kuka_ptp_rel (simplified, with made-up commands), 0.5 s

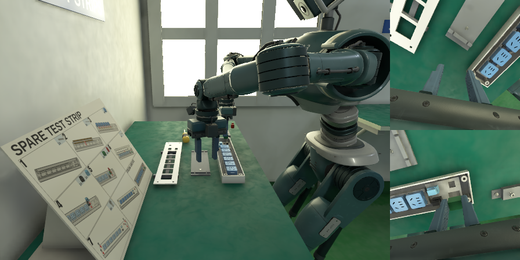R joints 87 50 -107 129 -104 77 81, 328 -168 63, 0 0 -100, 1 -100 0, 25. L joints 93 41 -106 110 -92 76 0, 420 151 87, -1 0 -100, -93 -36 1, 43. Torso joints 387. Base. Camera 453 887 402, 0 -96 -30, -100 0 0

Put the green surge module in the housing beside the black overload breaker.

R: PTP_REL {A1 -1.60, A2 -0.83, A3 -0.70, A4 -0.90, A5 -1.89, A6 -0.95, A7 0.46}
R: GRIP(0.0)
